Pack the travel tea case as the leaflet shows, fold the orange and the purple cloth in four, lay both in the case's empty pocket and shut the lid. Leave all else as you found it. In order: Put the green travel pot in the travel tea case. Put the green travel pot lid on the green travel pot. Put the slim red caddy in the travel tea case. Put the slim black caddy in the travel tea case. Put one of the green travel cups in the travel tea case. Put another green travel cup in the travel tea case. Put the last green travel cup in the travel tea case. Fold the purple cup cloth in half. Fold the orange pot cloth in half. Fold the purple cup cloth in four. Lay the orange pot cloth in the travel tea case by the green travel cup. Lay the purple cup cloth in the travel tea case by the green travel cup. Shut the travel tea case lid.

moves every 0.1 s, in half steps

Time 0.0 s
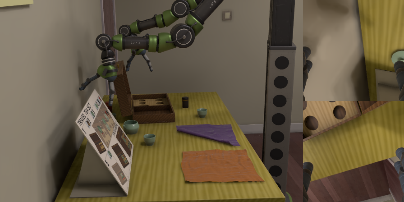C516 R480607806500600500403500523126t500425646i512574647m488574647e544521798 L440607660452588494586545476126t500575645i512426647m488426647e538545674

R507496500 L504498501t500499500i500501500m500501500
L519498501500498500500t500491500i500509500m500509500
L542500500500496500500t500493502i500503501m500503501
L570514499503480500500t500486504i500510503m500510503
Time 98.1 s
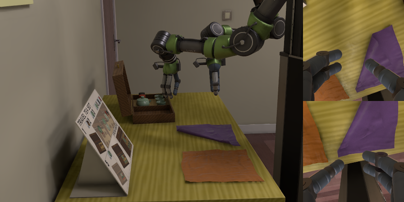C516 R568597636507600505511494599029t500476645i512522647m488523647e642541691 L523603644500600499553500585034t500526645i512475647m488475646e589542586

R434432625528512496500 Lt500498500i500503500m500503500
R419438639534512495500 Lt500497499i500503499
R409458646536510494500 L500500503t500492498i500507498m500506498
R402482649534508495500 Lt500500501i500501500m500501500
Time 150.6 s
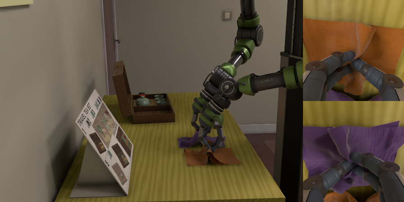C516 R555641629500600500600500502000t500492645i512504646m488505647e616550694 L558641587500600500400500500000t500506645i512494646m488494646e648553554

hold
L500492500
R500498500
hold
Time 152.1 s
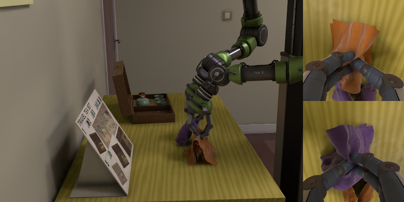C516 R546625629500600499600500502000t500492645i512504646m488505647e620549692 L545627587500600500400500499000t500506645i512494646m488494646e644554557

R413420504 L402430496
R413436504 L398442498
R453474503 L394452497
R502510504 L394460497
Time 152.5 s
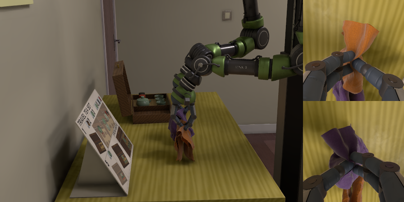C516 R535616629500600499600500502000t500492645i512504646m488505647e619551685 L530618586500600500400500499000t500506645i512494646m488494646e632555562

R549542504500500503500 L404470497
R574558504501500506500 L422484498
R585564502500500510500 L470508501
R588570502499500514500 L519532501500498503500
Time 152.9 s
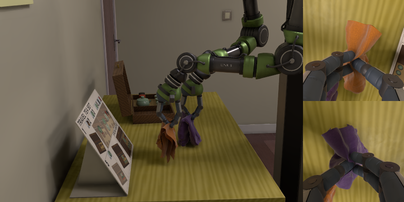C516 R545625630497600500600503502000t500492645i512504646m488505647e621550691 L519617586501600500400501499000t500506645i512494646m488494646e620554565

R588572502500500517500 L556550501501498506500
R588572502499500519500 L576560501500500510500
R585568502499500522500 L584566499500500517500
R582562503498500520500 L589570500500500524500
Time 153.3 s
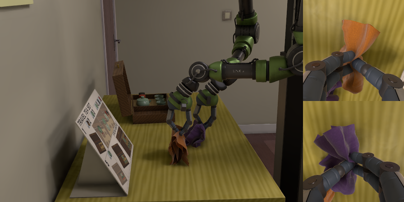C516 R558635630487599500599513502000t500492645i512504646m488505647e615547701 L529626586495600500400495498000t500506645i512494646m488494646e629555563

R578552502498500520500 L589572500501500530500
R574542499499500519500 L588570502501500533500t500486493
R573536498499500519500 L585566502499502532500
R573534498499500519500 L582558503499502532500
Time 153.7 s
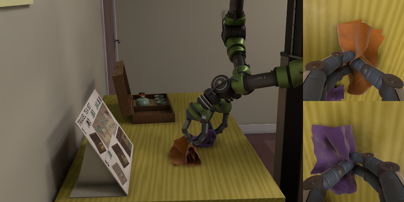C516 R569642630477597500597523502000t500492645i512504646m488505647e600548705 L542636586479598499402479498000t500506645i512494646m488494646e644554557

R569532500500500517500 L579548503501502530500
R563530501499500514500 L576542503502500528500
R546520501500500510500 L574536504500500527500
L570534502500500527500
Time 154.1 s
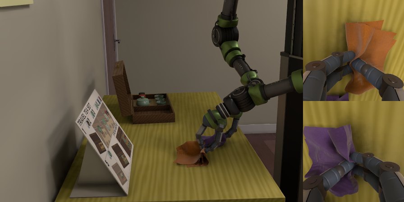C516 R577646630469595499595531502000t500492645i512504646m488505647e588549698 L553643587465594498406465498000t500506645i512494646m488494646e651552550

L566530501500502527500
L558526502501502526500
R503500500 L542518503
hold
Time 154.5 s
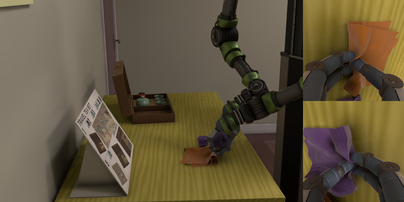C516 R578647630469595499595531502000t500492645i512504646m488505647e587550697 L561647587454589499411454499000t500506645i512494646m488494646e652551544

hold
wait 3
Rt500514493 Li500511495m500511495
Rt500507496i500497497m500495497 Lt500494496i500504497m500504497
Rt500492499i500511500m500510499 Lt500510500i500490500m500490500
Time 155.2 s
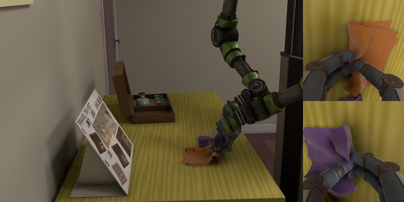C516 R578647630469595499595531502000t500492645i512504646m488505647e587550697 L562647587453589499412453498000t500506645i512494646m488494646e652551543

Rt500482501i500521501m500520500 Lt500520500i500481500m500481500
Rt500480501i500522501m500522500 Lt500522502i500479501m500479501
Rt500486501m500515500 Lt500515501i500486501m500486501
Rt500495500i500507500m500507500 Lt500506500
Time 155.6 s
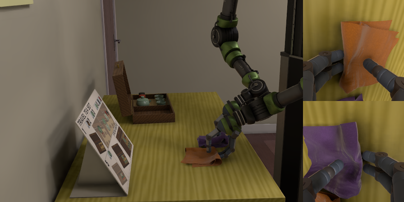C516 R578647630469595499595531502033t500474645i512524647m488524646e587550697 L562647587453589499411453498033t500526646i512475647m488475647e652551543

Rt500499500i500502500
R502498501 L503498500
R507486500500500497500 L510486500500500497500
R512472501499500494500 L516474499500500493500
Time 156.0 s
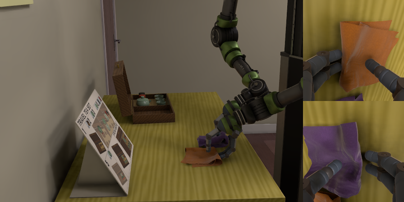C516 R579646630470595499595530502036t500473645i512526647m488526646e587550697 L562646587454589499411454499036t500527645i512474647m488474647e652551542

R513454499499500487500 L517462500501500486500
R510442500500500480500 L516456502500500480500
R507440500502500477500 L512454501502500474500
R503444502501500478500 L506452502501500471500
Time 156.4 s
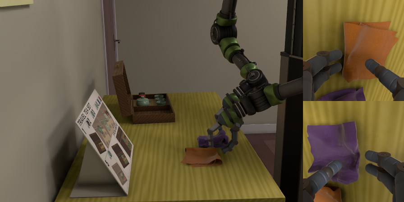C516 R580638630479598500598521502036t500473645i512526647m488526646e587548703 L565640587464593499407464498036t500527645i512474647m488474647e656549540

R502460501499500484500 L503456502500500473500
L502462501500500476500
L502474501
hold
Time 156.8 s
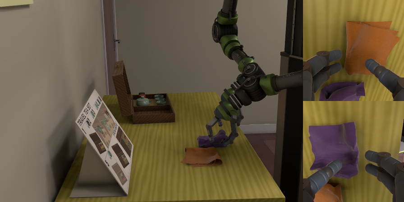C516 R580634630484599499599516502036t500473645i512526647m488526646e589546707 L565635587475597499403475498036t500527645i512474647m488474647e659549541

hold
hold
hold
hold
R492506501499518494500 L521490491497494498500
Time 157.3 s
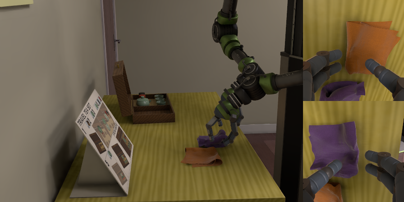C516 R580634630484599499599516502036t500473645i512526647m488526646e589546707 L565634587476597499403476498036t500527645i512474647m488474647e659549542

R483510500497538490500 L546482481492484494500
R470516498493568483500 L582468465485472489500
R463518493490592480500 L610458451481462486500
R460520484485608479500 L625450443477454481500
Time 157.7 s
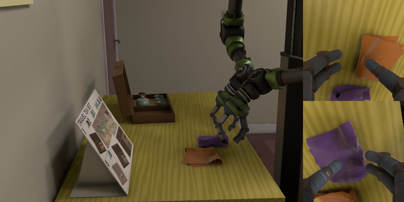C516 R576637630493600499594507468036t500473645i512526647m488526646e598548705 L577630582482598490403480486036t500527645i512474647m488474647e660546534

R462518475486618482500 L631448439478452479500
R465516467485622484500 L613454446480458480500
R468512459486624485500 L589462458485468484500
R474510454487624488500 L557476472488480489500
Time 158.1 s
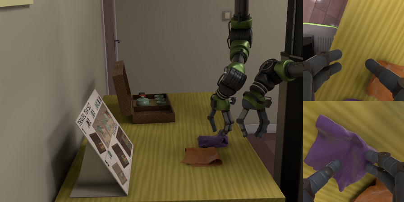C516 R571639625499600493557495418036t500473645i512526647m488526646e606551693 L594623574494597478406486467036t500527645i512474647m488474647e655543522

R480508446487624491500 L531486488493488493500
R485504439487626491500
R488502435487626491500
R490498431487626493500
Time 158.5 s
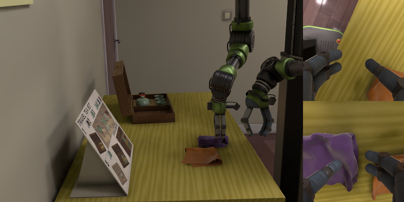C516 R569640615498599486494486401036t500473645i512526647m488526646e604554681 L596622572497597476407488464036t500527645i512474647m488474647e654543521

R491492427489626495500
R493484424492626494500
R491474420496626495500
R489462420501626491500
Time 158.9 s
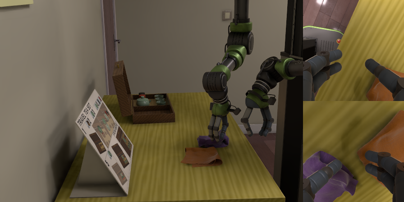C516 R567638603490599486435483426036t500473645i512526647m488526646e601555672 L596622572497597475407488464036t500527645i512474647m488474647e654543521

R484450419507624487500
R479450423511622481500
R476460428513614475500
R477492446512588477500
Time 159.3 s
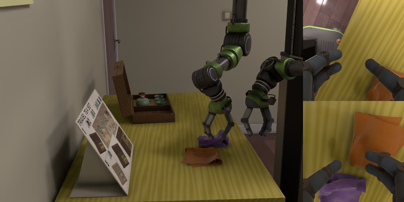C516 R564631592494600497403494478036t500473645i512526647m488526646e595555662 L596622572497597475407488464036t500527645i512474647m488474647e654543521

R485522467508558481500
R492532484504530491500 L502500501
R496524495501514496500
hold
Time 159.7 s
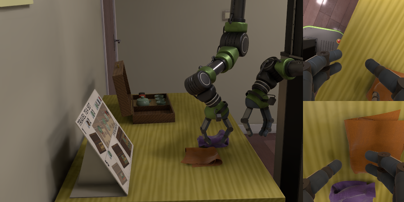C516 R563635589500600500400500497036t500473645i512526647m488526646e591554657 L596622572497597476407488464036t500527645i512474647m488474647e654543521

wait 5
L500498503
hold
hold
R500516503 L502500504
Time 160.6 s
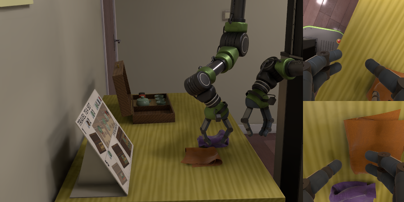C516 R563635589500600500400500497036t500473645i512526647m488526646e591554657 L596622572497597475407488464036t500527645i512474647m488474647e654543521

R499536504500498500500
R496552505 L500500503
R496556505500496500500
R496552505
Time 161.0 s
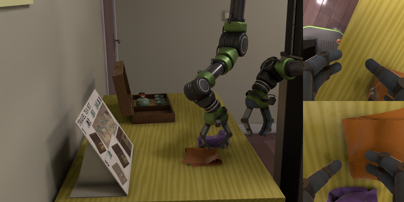C516 R562642589500600500400500496036t500473645i512526647m488526646e589554654 L596622572497597475407488464036t500527645i512474647m488474647e653543521

R499546504
R500540503
R500534503
R502524504
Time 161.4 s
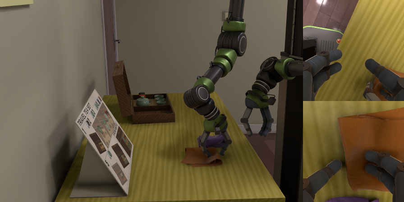C516 R562648589500600500400500495036t500473645i512526647m488526646e587553652 L596622572497597476407488464036t500527645i512474647m488474647e653543521

hold
hold
hold
hold
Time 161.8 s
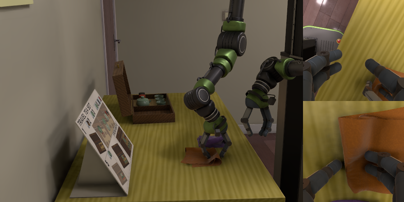C516 R562650589500600500400500495035t500473645i512526646m488525646e587553651 L596622572497597475407488464036t500527645i512474647m488474647e653543521

Rt500505500i500496501m500496501
hold
Rt500505500
Rt500505500i500495500m500495500
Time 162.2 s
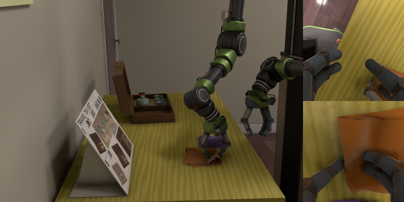C516 R561649589499600500400499495028t500478645i512523647m488522647e587553651 L596622572497597475407488464036t500527645i512474647m488474647e653543521

Rt500505500i500495500m500495500
Rt500505500i500495500m500495500
Rt500505500i500495500m500495500
Rt500505500i500496500m500495500
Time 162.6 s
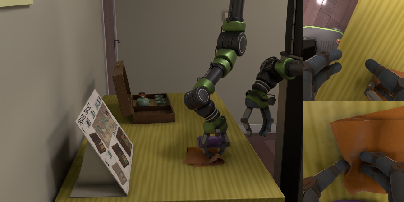C516 R562650589499600500400499495017t500484645i512518646m488517646e587553651 L596622572497597476407488464036t500527645i512474647m488474647e653543521

Rt500505500i500496500
Rt500505500i500496500m500496500
R503504502t500505500m500496501
Rt500505500i500496501
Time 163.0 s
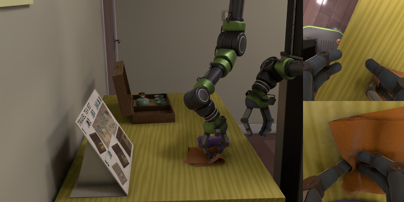C516 R562649589500600500400500495009t500488646i512515646m488514646e587553651 L596622572497597475407488464036t500527645i512474647m488474647e653543521

Rt500505500m500496501
Rt500506499i500496500m500501500
Rt500507500i500494500
Rt500502499
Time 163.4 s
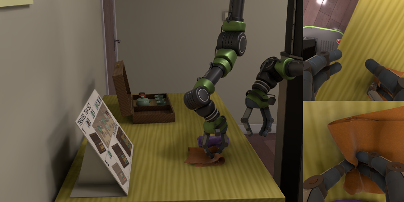C516 R562649589500600500400500495004t500492647i512512647m488515647e587553651 L596622572497597475407488464036t500527645i512474647m488474647e653543521

Rt500504498i500497499m500497499
Rt500510495i500493497m500491498
Rt500515493i500489496m500487496
Rt500516492i500488495m500487495
R503494502
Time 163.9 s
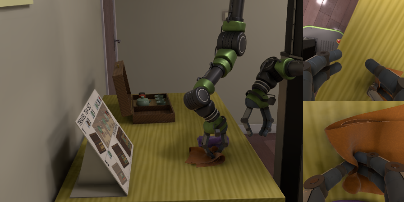C516 R562650589500600500400500495000t500494645i512510646m488511646e587553651 L596622572497597475407488464036t500527645i512474647m488474647e653543521

R502478504
R500456503
R495440504
R487434501
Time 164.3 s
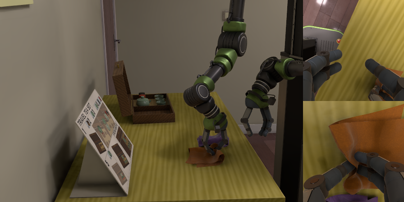C516 R562645589500600500400500495000t500495644i512510646m488510645e588554653 L596622572497597476407488464036t500527645i512474647m488474647e654543521

R479440502
R478454499
R484472501
hold
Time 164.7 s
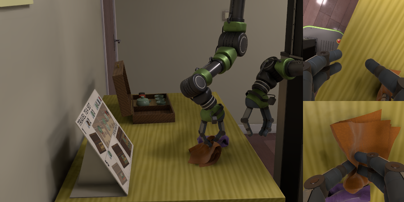C516 R559637589500600500400500495000t500495644i512510646m488510645e589554654 L596622572497597475407488464036t500527645i512474647m488474647e653543521

hold
hold
hold
R489472502494500505500
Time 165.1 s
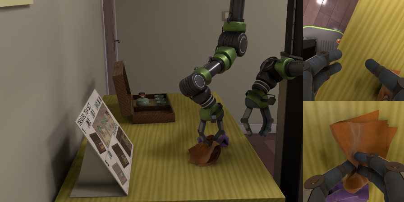C516 R558636589500600500400500495000t500495644i512510646m488510645e589554654 L596622572497597476407488464036t500527645i512474647m488474647e653543521

R477446501489500512500
R464416501483500517500
R458402504479500519500
R455406512478496524500
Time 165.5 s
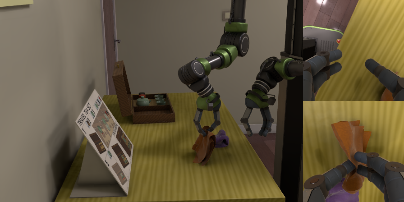C516 R553625589492599491400492496000t500495644i512510646m488510645e592555659 L596622572497597476407488464036t500527645i512474647m488474647e653543521

R454424523481488526500
R458456544487476528500
R460486562493466530500
R462506576497458528500
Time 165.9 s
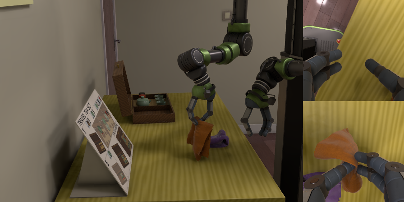C516 R546618595480596483404477485000t500495644i512510646m488510645e596555665 L596622572497597476407488464036t500527645i512474647m488474647e653543521

R461514585500454527500
R458514588500452524500
R458512593501450523500
R458510593502448518500
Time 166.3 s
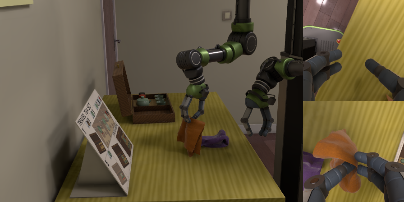C516 R539620608473593476414465462000t500496644i512510646m488510645e602555671 L596622572497597475407488464036t500527645i512474647m488474647e653543521

R455508593504446515500
R452504594506446512500
R451502595507444507500
R451500595509444504500
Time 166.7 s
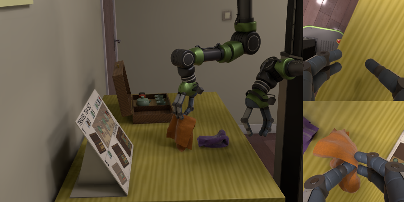C516 R531621622475592470431462439000t500496644i512510646m488510645e606555673 L596622572497597475407488464036t500527645i512474647m488474647e653543521

R451498595512444501500
R451496595514446498500
R449492594517448497500
R450488592519448494500
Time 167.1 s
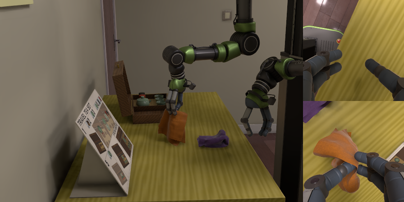C516 R524620636485594470451467420000t500496644i512510646m488510645e605555670 L596622572497597475407488464036t500527645i512474647m488474647e653543521

R449484591521448495500
R450482592524450495500
R450478592526450494500m500491497
R451474595528452496500
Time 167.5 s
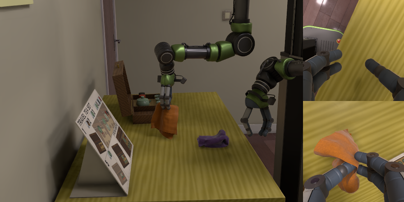C516 R517618650494598479473478406000t500496644i512510646m488510645e599555668 L596622572497597475407488464036t500527645i512474647m488474647e653543521

R451470598530452497500
R453468609530452497500
R455468620531454498500
R461476632526462499500
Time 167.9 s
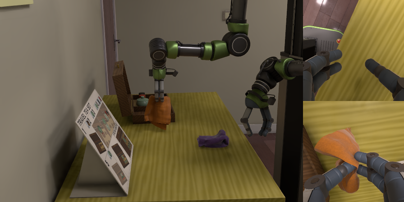C516 R509613666500600493497493400000t500496644i512510646m488510646e594555667 L596622572497597475407488464036t500527645i512474647m488474647e653543521

R469486638520472500500
R478508630514484501500
R486530618
R493548606
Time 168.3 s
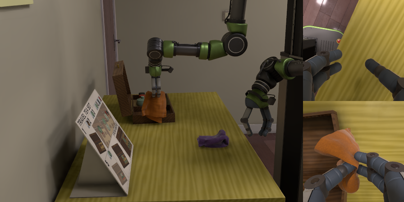C516 R505615686501600500507500400000t500496644i512510646m488510646e593555668 L596622573497597475407488464036t500527645i512474647m488474647e653543521

R493556599502498501500
R495558593
R495558593
R497558589
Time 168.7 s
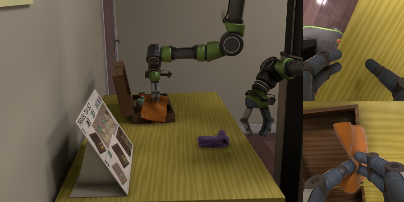C516 R504623700501600500507500400000t500496644i512510646m488510646e590555669 L596622573497597475407488464036t500527645i512474647m488474647e653543521

R496560588
R497560586
R496558584
R498556575
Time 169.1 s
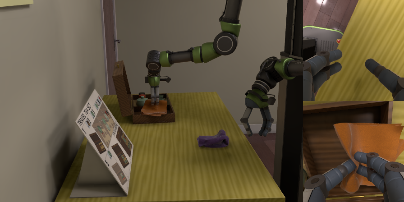C516 R503633713501600500507500400000t500496644i512510646m488510646e585554671 L596622573497597475407488464036t500527645i512474647m488474647e653543521

R496552566
R499548556
R499544549
R501542543
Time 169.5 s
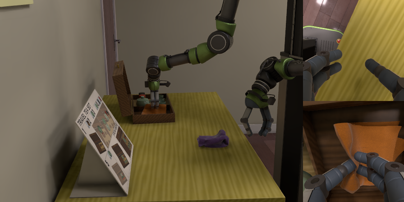C516 R503640722500600500507500400000t500496644i512510646m488510646e579553675 L596622573497597475407488464036t500527645i512474647m488474647e653543521

R499536539
R500526527
hold
hold
